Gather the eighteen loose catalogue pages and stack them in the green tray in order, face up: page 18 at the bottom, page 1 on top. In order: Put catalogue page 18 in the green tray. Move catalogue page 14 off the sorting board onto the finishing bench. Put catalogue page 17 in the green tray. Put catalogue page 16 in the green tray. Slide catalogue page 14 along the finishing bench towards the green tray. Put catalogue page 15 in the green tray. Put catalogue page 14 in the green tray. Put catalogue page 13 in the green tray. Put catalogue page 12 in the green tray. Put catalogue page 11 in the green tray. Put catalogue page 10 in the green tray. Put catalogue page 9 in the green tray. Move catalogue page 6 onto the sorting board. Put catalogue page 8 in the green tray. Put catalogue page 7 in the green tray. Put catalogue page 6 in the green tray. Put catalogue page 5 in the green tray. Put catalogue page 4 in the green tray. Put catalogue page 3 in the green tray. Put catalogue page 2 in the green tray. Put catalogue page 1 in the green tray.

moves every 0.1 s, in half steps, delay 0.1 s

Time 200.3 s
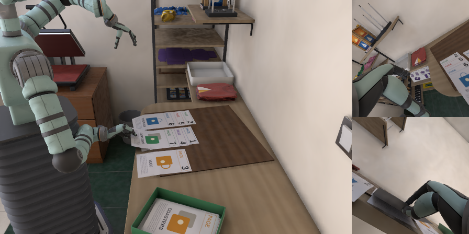C530 R450674512579559517561421489000t513531605i514544606m505537563e407648435 L436593585500600500416500445081t513510603i518411604m503410605e360542621

R504466501t499506500e513494496
R511446503501500497500t500505499i500497499
R525424506503500495500t500509497i500494498m500500498
R539410508502500493500t501510497i501493498
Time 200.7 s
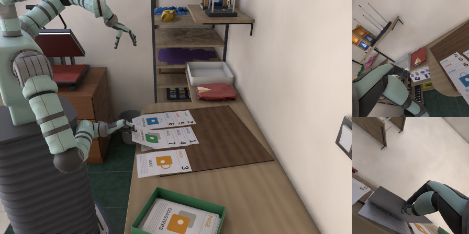C530 R451667512579558517560421489000t513530606i515542605m505537563e409647434 L436593585500600500416500445081t513510603i518411604m503410605e360542621

R549408509500500494500m500500497
R559410512500500494500e556472509
R567416511m500500498e566464510
R573424505501500496500
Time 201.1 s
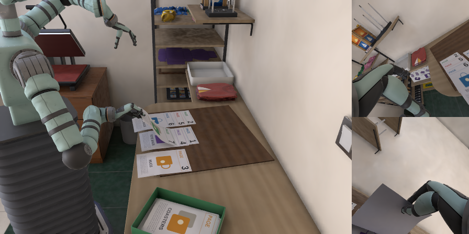C530 R463648515582555518557419489000t513531606i515542605m505537560e418642435 L436593585500600500416500445081t513510603i518411604m503410605e360542621

R578430487
R578432463501500497500
R560436427501504497500
R537444397502510499500
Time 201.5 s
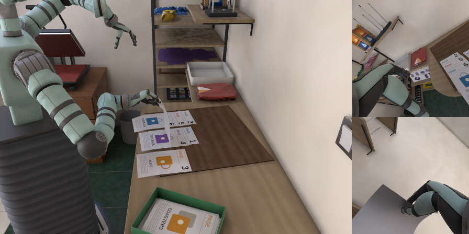C530 R481632512583553518556418488000t513531606i515542605m505537559e432629432 L436593585500600500416500445081t513510603i518411604m503410605e360542621

R529454383500514500500e495396415
R527462377499518498500
R528470375499520498500
R527476377500520500500
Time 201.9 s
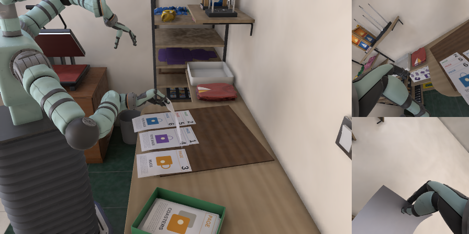C530 R489622487584553511554418483000t513531606i515542605m505537559e431606413 L436593585500600500416500445081t513510603i518411604m503410605e359542621

R526482375500522500500
R527486373500524500500
R527492371498524501500
R525496372497526499500
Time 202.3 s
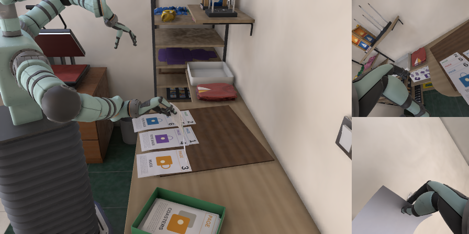C530 R496618459585553499551418475000t513531606i515542605m505537559e426577405 L436593585500600500416500445081t513510603i518411604m503410605e360542621

R523496372499528498500
R522498370500530500500
R522500368498528501500
R522500368498526501500
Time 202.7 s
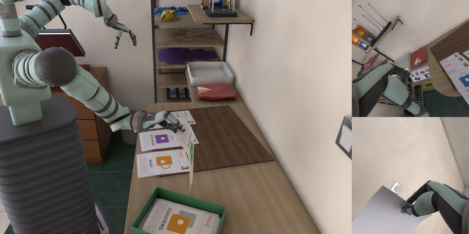C530 R502618431583553482545418466000t513531606i515542605m505537559e426557410 L436593585500600500416500445081t513510603i518411604m503410605e359542621

R522500377500518500500
R522504387500510500500
R523510404
R524516425
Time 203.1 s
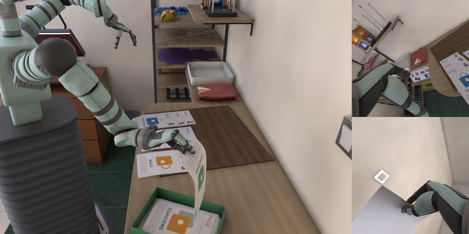C530 R508619404580553472541418461000t513531606i515542605m505537559e426554412 L436593585500600500416500445081t513510603i518411604m503410605e359542621

R513512458
R501504485
hold
hold
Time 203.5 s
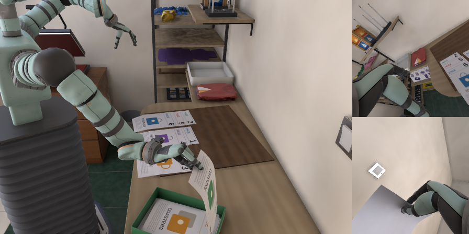C530 R512622393580553472541418460000t513531606i515542605m505537559e425558409 L436593585500600500416500445081t513510603i518411604m503410605e359542621

hold
hold
hold
hold
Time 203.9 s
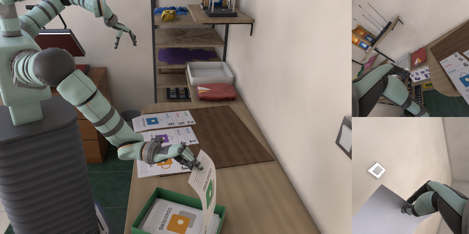C530 R512622393580553471541418460000t513531606i515542605m505537559e425559409 L436593585500600500416500445081t513510603i518411604m503410605e359542621

hold
hold
hold
hold
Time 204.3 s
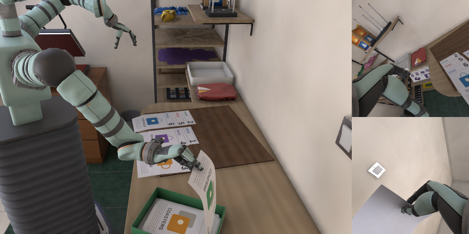C530 R512622393580553471541418460000t513531606i515542605m505537559e425559409 L436593585500600500416500445081t513510603i518411604m503410605e359542621

hold
hold
hold
R488546508
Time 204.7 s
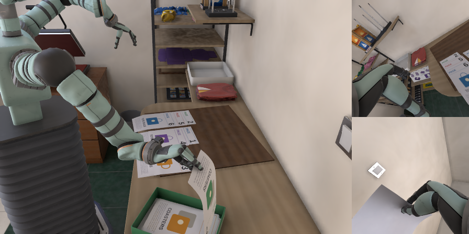C530 R512622393580553471541418460000t513531606i515542605m505537559e425559409 L436593585500600500416500445081t513510603i518411604m503410605e359542621

R477590518
R449576525
R422548530500502500500
R413540535500504500500
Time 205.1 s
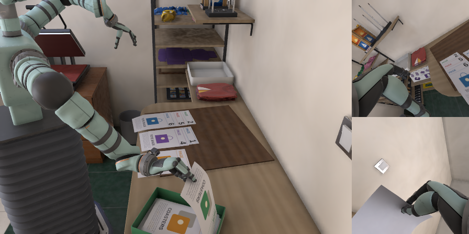C530 R506636397580553471540418460000t513531606i515542605m505537559e423572404 L436593585500600500416500445081t513510603i518411604m503410605e359542621

R417544536
R427556528501502504500
R442572521503504509500
R464584512508502516500
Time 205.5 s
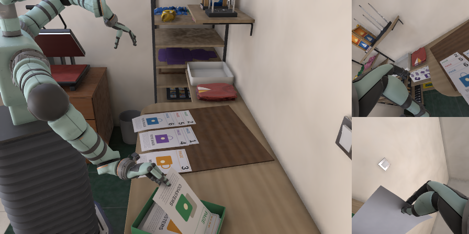C530 R489647404578554469541418459000t513531606i515542605m505537559e420579401 L436593585500600500416500445081t513510603i518411604m503410605e359542621

R485586505509502522500
R494570502509502520500e499538503
R498548501508500516500
R500522500
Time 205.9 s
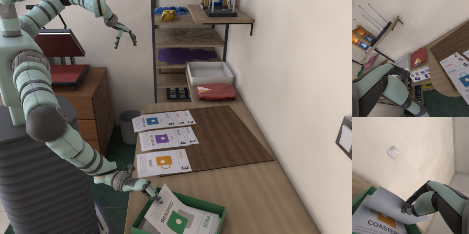C530 R484666405569566471550427454000t513531606i515542605m505537559e418592400 L436593585500600500416500445081t513510603i518411604m503410605e360542621

hold
hold
hold
hold
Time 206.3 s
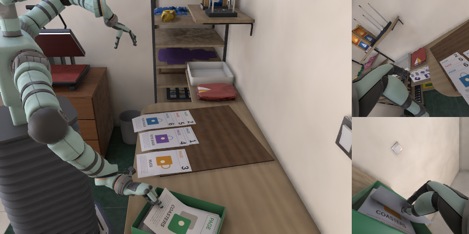C530 R484669405567569472553430453000t513531606i515542605m505537559e418593400 L436593585500600500416500445081t513510603i518411604m503410605e359542621

hold
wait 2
R498494501
hold
hold
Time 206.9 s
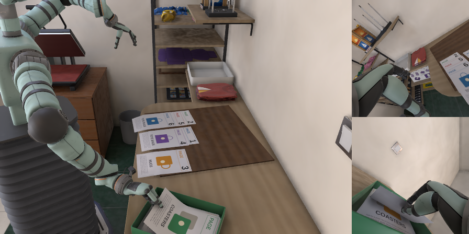C530 R485669405567569472553430453000t513531606i515542605m505537559e418593400 L436593585500600500416500445081t513510603i518411604m503410605e359542621

hold
Rt500507498i500495498
R496494501t500498499i499506500m500500501
Rt500487499i498517501m500500503
R491492505t500483499i498520500m500500504
R465484516
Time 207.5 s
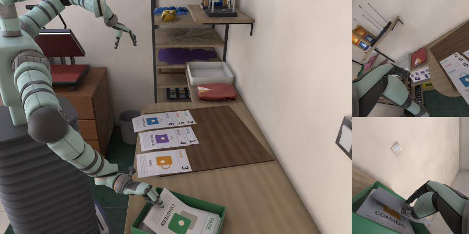C530 R484669405567569472553430453006t513526605i514552606m505537560e418593400 L436593585500600500416500445081t513510603i518411604m503410605e359542621

R440476528
R440474549
R455478568t500499500
R468484582499494498500
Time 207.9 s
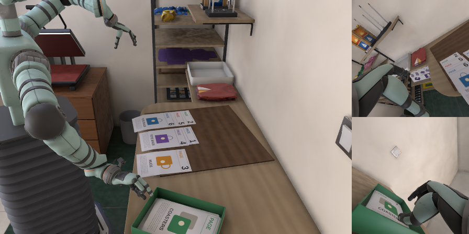C530 R474664414567569472553430453022t513515604i513563605m505537563e417590399 L436593585500600500416500445081t513510603i518411604m503410605e359542621

R475492595499488498500
R474496606499486496500
R471496615499484496500
R468494620501482496500
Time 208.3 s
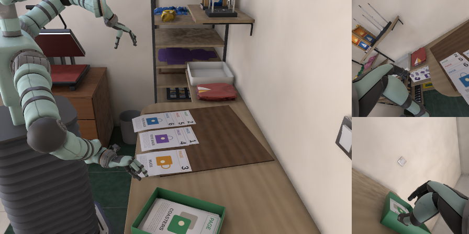C530 R468663436570568477556429458023t513515605i513563605m505537563e415600400 L436593585500600500416500445081t513510603i518411604m503410605e360542621

R469494622501482496500
R471496621499482496500
R471498621499482496500
R470498619501482496500e482588561
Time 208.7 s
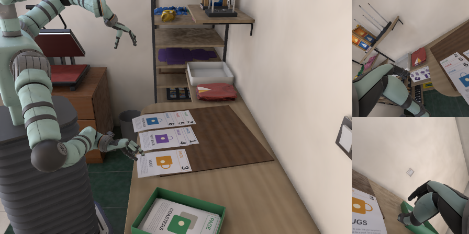C530 R462663463573567486559427465023t513515605i513563605m505537563e409622406 L436593585500600500416500445081t513510603i518411604m503410605e360542621

R471498621500482494500e487580570
R471498621500482494500e487572576
R469500622501482496500e491564581
R468504620501482497500
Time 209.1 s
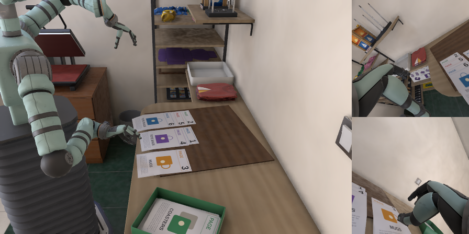C530 R456663489577564495560425473023t513515605i513563605m505537563e405640422 L436593585500600500416500445081t513510603i518411604m503410605e360542621

R470508619501480497500
R471510621501480496500
R471512621501482496500e507530592
R470514619501482497500e512522593
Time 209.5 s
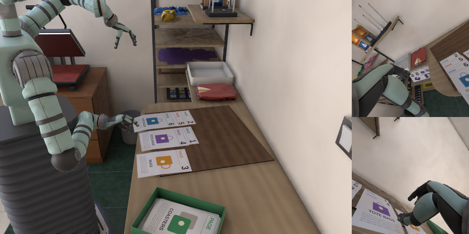C530 R449665516579561505561423480023t513515605i513563605m505537563e403652441 L436593585500600500416500445081t513510603i518411604m503410605e360542621

R471516617501482497500e509514592
R473518608501482497500e509508585
R475518597501484497500e509502577
R480518578499486498500e507498565
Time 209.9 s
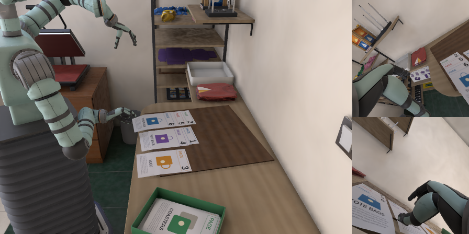C530 R444669541579559514561422487023t513515605i513563605m505537563e404655462 L436593585500600500416500445081t513510603i518411604m503410605e360542621

R485520556500490500500e506496549
R486532528e503498528
R489544506
R500548500
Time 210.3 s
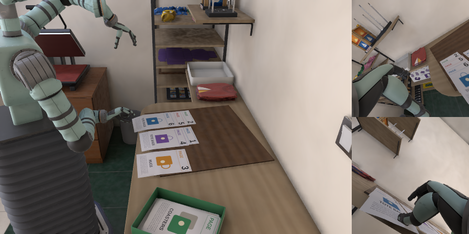C530 R440676552579559518561421490023t513515605i513563605m505537563e405655473 L436593585500600500416500445081t513510603i518411604m503410605e360542621

R511548503500498500500
R534530506
R547508510
R534498506
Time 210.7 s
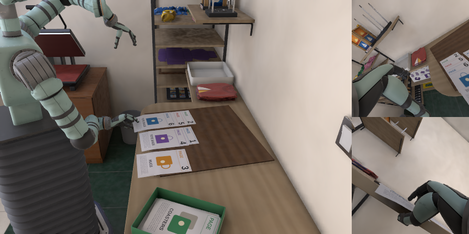C530 R447685553579558519561421491023t513515605i513563605m505537563e408654477 L436593585500600500416500445081t513510603i518411604m503410605e360542621

hold
hold
hold
hold
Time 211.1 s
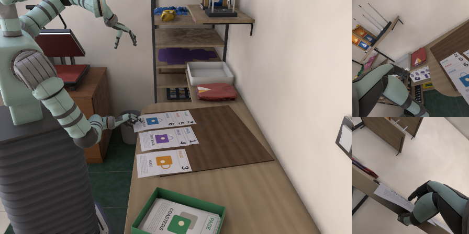C530 R449685553579559519561421491023t513515605i513563605m505537563e409653477 L436593585500600500416500445081t513510603i518411604m503410605e359542621

hold
hold
R499498498
hold
R497498499
